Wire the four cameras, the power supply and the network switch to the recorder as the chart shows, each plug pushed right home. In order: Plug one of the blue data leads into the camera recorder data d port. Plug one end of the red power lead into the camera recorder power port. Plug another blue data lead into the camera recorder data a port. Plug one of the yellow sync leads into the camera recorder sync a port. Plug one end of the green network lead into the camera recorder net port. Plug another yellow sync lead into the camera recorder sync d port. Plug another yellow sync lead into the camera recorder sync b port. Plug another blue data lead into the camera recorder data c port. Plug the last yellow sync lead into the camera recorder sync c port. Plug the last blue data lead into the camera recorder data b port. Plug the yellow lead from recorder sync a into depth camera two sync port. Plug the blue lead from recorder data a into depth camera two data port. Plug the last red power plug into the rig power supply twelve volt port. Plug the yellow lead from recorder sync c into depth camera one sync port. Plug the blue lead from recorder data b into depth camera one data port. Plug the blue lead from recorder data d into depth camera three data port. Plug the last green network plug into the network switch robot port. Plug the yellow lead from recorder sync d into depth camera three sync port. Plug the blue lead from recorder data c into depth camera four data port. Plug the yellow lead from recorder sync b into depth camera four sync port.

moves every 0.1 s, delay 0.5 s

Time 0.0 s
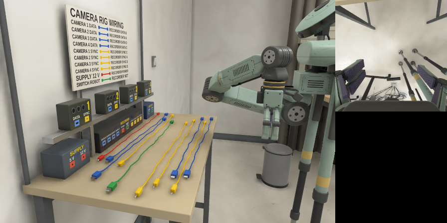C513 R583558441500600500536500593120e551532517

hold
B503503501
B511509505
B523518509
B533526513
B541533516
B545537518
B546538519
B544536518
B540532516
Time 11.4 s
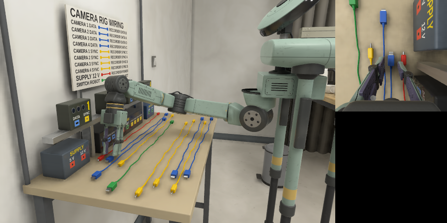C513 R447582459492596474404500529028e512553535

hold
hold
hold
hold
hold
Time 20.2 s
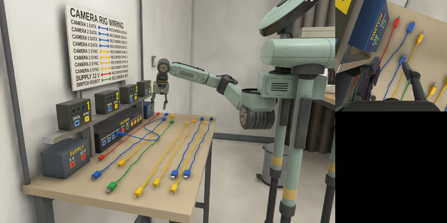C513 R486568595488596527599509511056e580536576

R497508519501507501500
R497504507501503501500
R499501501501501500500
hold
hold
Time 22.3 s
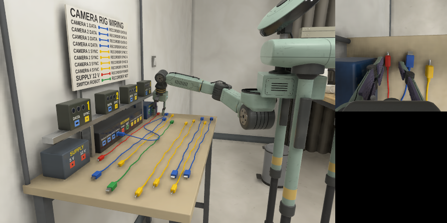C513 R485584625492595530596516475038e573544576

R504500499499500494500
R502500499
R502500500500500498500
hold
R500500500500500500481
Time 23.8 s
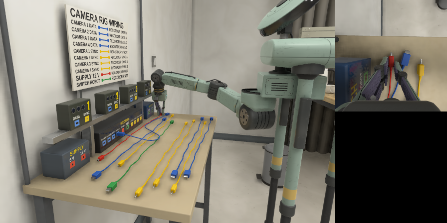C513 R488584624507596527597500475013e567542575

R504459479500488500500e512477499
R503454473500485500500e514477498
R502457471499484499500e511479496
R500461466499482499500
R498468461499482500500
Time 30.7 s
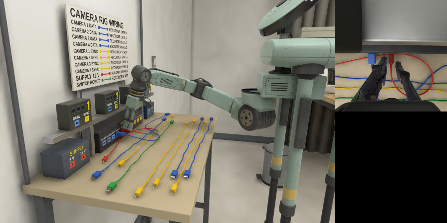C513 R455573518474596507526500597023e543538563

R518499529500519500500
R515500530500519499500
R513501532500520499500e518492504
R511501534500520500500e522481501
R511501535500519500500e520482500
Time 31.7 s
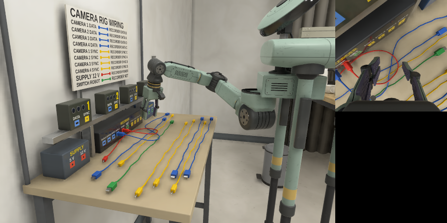C513 R476567545484596521580500560056e565529571

R510502534500519500500e507498501
R511503533500519500500e506496500
R511504533501519500500
R512506532501518500500
R513509530500518500500
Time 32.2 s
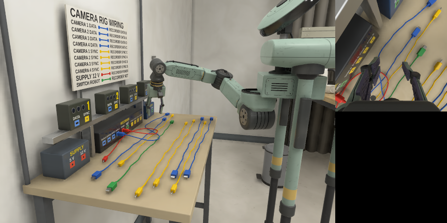C513 R482568564492596526596500529056e572527572

R513512529500518500500
R511511522501515500500e504501501
R508508515501511500500
R504504508
R501501503
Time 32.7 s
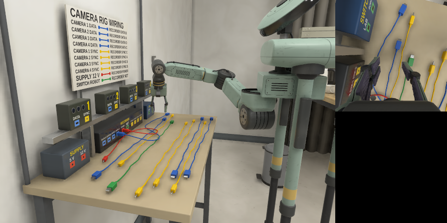C513 R488570582502596527600500494056e575527573

R500500501500500500500
hold
hold
hold
R499507500500500500471
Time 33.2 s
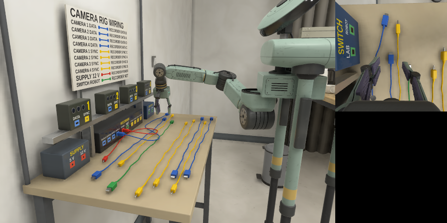C513 R493574592508596526596500471056e577529574

R499513500
R499517500
R499516500
R499515500
R500513500
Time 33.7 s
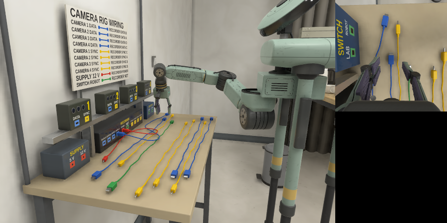C513 R493575592508596526596500471056e577529574

R500508500
R500503500500499500496
R501500500
R502500499500500500500
hold
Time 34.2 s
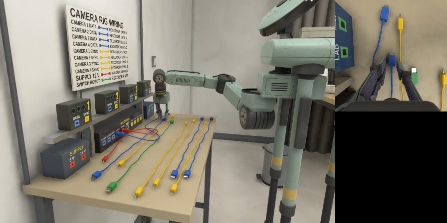C513 R492583592508596526596500471027e577533575

R501500500
R500500500500500500477
R500500500
R500500500
hold
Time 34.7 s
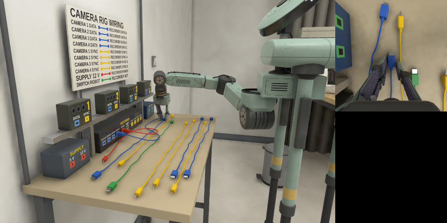C513 R493584592508596526596500471023e578535575

hold
hold
hold
hold
R501490499e501492498
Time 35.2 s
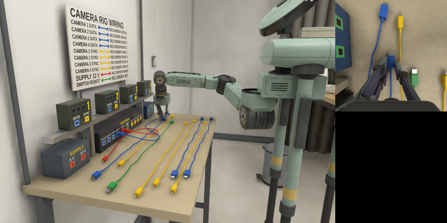C513 R493584592508596526596500471017e578535576

R501478496500498500500e501487497
R497465488500493500500e499482495
R492458480500488500500e496479493
R489455475500486500500e493478491
R489455472500485500500
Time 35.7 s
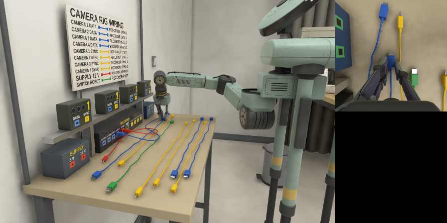C513 R493584592508596526596500471017e578535576

R488460467500483499500
R486466462500482499500
R486477457500484500500e487487492
R486486452500484500500e487490493
R486493448499483500500e484495494
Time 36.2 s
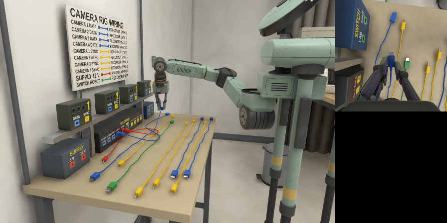C513 R490564583503596528599501489017e577525572

R486499447499484500500e482498494
R486501448499485500500e480498493
R487500448500485500500e478497491
R487500447500484500500e476498490
R486500447499484500500e475498488
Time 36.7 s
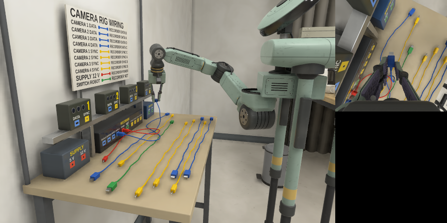C513 R483550561494596528598500520017e570517568

R486500448499484500500e474498487
R486500447499484500500e472497484
R487500448500485500500e473497483
R487500448500485500500e472498481
R486501448499484500500e471500480
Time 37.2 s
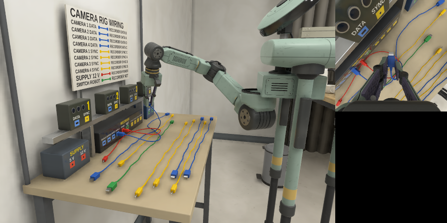C513 R476550532487596525588500548017e559516564

R485503449499484500500e472501479
R484509454499484501500e473504480
R484515460500485501500
R484521470500486501500
R484524478499488500500
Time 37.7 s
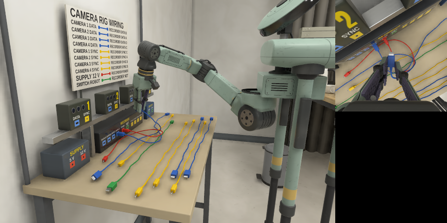C513 R468550504481596520571499571017e544514554

R484528483499489500500
R484529487500489501500e488516496
R484530488500489501500e490515497
R485529489499490500500e490516497
R487527491499491500500
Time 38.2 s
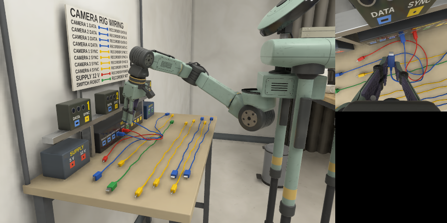C513 R460557483476596514548499587017e530517544

R489521493500493501500
R494511495500496501500
hold
R500500501
hold
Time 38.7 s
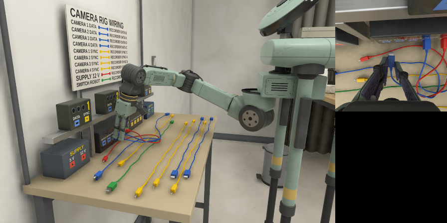C513 R452573476474596508531500595017e523526542

hold
hold
hold
R495500501500500499500
R491500502500500498500
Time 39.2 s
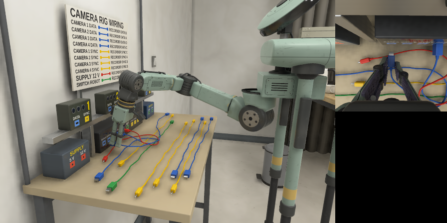C513 R450577474473596507526500597017e521530541

R489500503
R490500503
R491500502
R493500502
R493499502
R493500502
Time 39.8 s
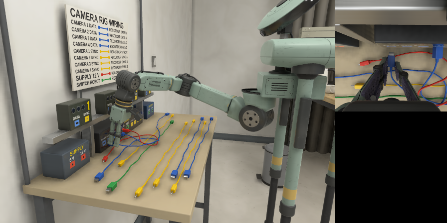C513 R447577475475597507526500597017e520530540

R492500502
R491500503
R491500502
R494500502500500502500e501497500
hold
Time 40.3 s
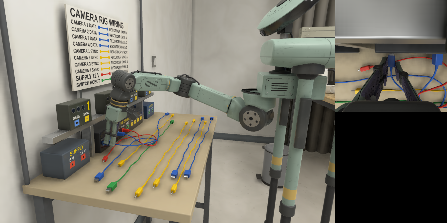C513 R443577476476597507526500597017e518531538

hold
R498500501
R501500500
R501500500
hold
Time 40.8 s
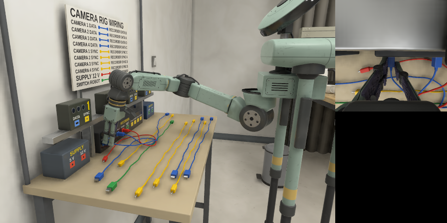C513 R442577476476597507525499597017e518531537

hold
R501500500500500500515
R501500500500500500509
hold
hold
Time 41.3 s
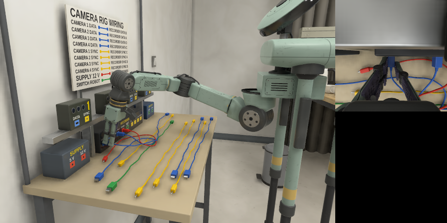C513 R442577476475596507525500597017e518531538

R502495499
R506485498
R514479504500503500530
R526478514500507500500e517484514
R533484525500511500500e525485523
R536490534500515499500e530489528
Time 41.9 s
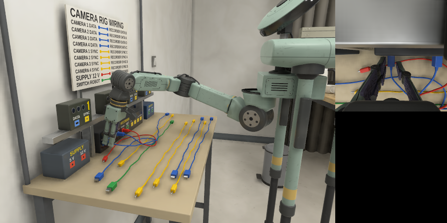C513 R442577476475596507525500597026e519531538

R534496541500517499500e532494529
R529498547500517499500e534497529
R523499549500516499500e533499526
R519501551500517499500e532501524
R518502551500517499500e532501521
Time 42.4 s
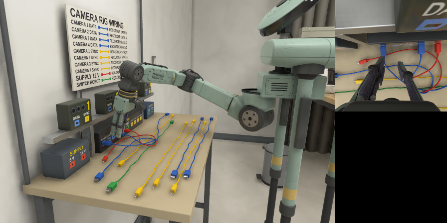C513 R452568482475596509534500594037e526525544

R517501553501516499500e533501520
R517501552501516500500e532501517
R517501551500516500500e531501515
R517501553500516500500e531502513
R517500552501516500500e529502511
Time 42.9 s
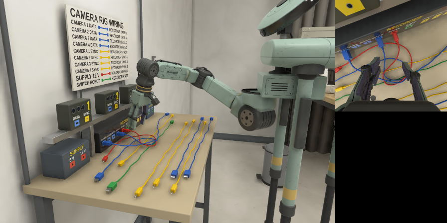C513 R467567506479596516561500579056e543523559

R517501552501517499500e528501509
R517501551500516499500e526500507
R517501552500516500500
R517501551501516500500
R517501552501517500500
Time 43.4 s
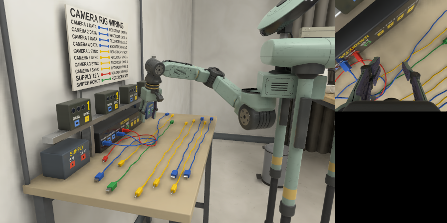C513 R476567534484596521582501558056e561524568

R517501551501516500500e518500503
R517500552501516500500e517497501
R517500551501516500500
R517501552501516500500
R518503551500516500500e508503502
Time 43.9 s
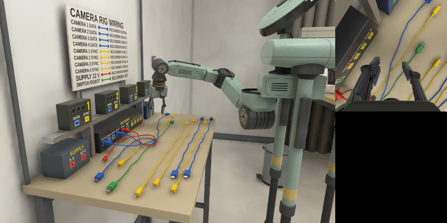C513 R485568562492596525595500530056e575526573

R519506549501516500500e508502501
R521510547501516500500e508505502
R520513540501514500500e506508503
R516512529501511500500e506506502
R510508516501506500500
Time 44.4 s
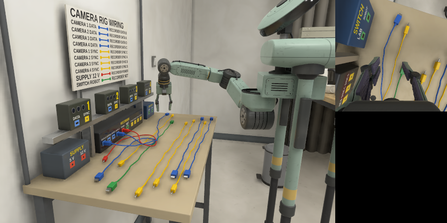C513 R494568590500596527600500501056e583527574

R504504507
hold
hold
R500499499
hold
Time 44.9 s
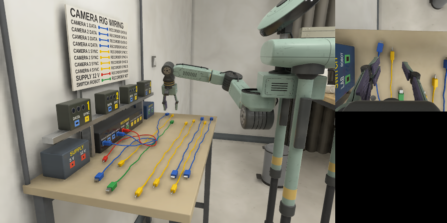C513 R504574612507596526597500474056e586530575

hold
hold
R500507500500500500472
R500514500
R500518500
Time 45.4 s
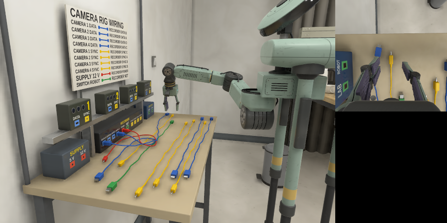C513 R505575614508596527596500472056e587531575

R499517500
R500515500
R500513500500499500500
hold
R500503499
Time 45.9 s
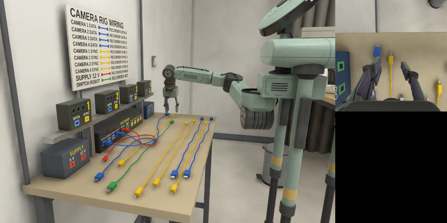C513 R505578614508596527596500472047e587532576

hold
R500500500500500500472
hold
hold
hold
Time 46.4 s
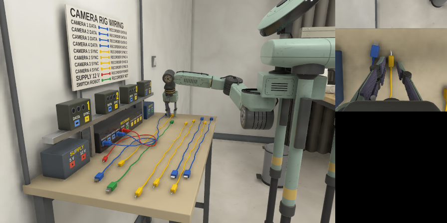C513 R505584614508596527596500473028e588536577

hold
hold
hold
hold
hold
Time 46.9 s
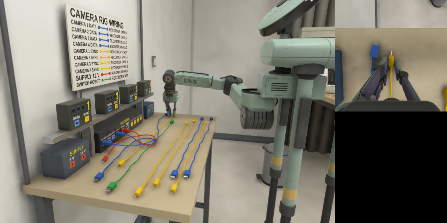C513 R505584614508596527596500473014e588536577

hold
R501489499500499500500e501491498
R500478497500497500500e500487497
R495466492500491501500e499484496
R490461487500485500500e497482495
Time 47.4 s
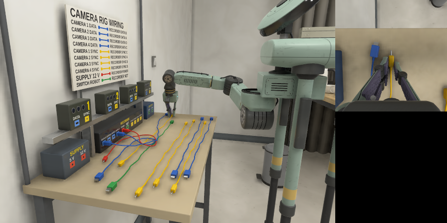C513 R505584614508596527596500473013e588536577

R487459482500482500500e496480494
R486463480500482500500
R485469476499481500500
R486476472499481500500
R486484467500481500500
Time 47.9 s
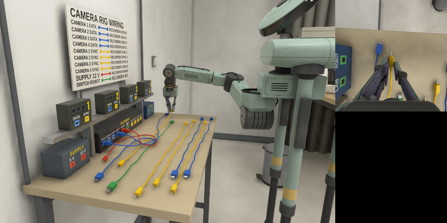C513 R504574612504596527598500483013e588532575

R486490463500481500500e498495498
R487496460500482500500e497495498
R486498456500481500500e496499499
R486500455499481500500e493502500
R486501455499481500500e491501500
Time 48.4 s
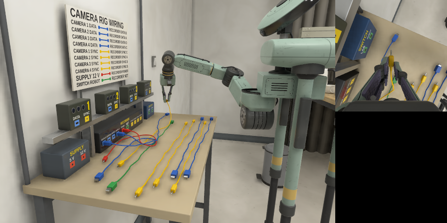C513 R497557599495596527598500517013e586524573

R487501455499481500500
R487501456499481500500
R485503459500481500500
R484507461500481500500e483503499
R483512467499482500500e484506500
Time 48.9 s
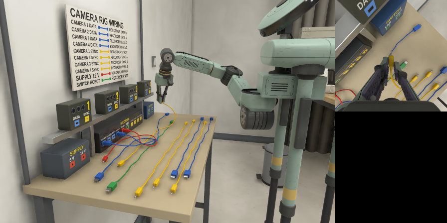C513 R489555576486596524586500550013e584523572

R483517472499482500500e484511501
R481524478500482500500
R481526485500484500500
R481529488499485500500
R482529491500485500500
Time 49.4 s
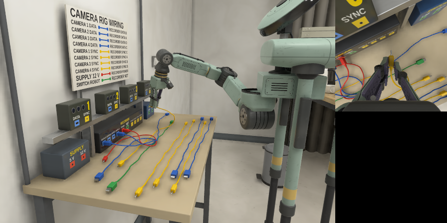C513 R482557554479596518564500577013e577524572

R484525493500487501500e491514501
R488519495500491501500
R494510497500495501500
hold
R501500500500500500500
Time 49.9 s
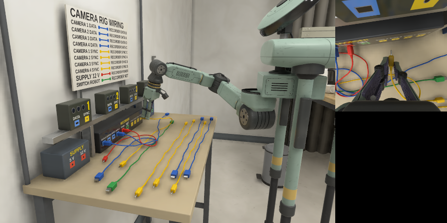C513 R472570544475596510537500593013e568533573

hold
hold
hold
hold
R497500501
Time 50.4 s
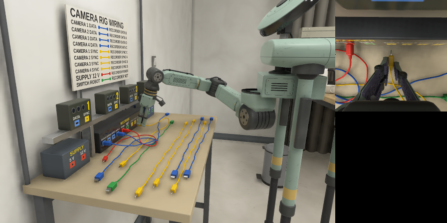C513 R467577542473596507526500597013e565538573

R494500502500499499500
R492500502
R492500502
R492500502
R492500502
R492500503
R491501503
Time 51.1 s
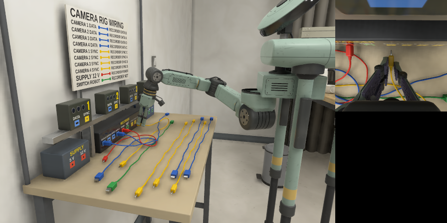C513 R466577542474596507525500597013e564538573

R490501503
R490501503
hold
hold
hold
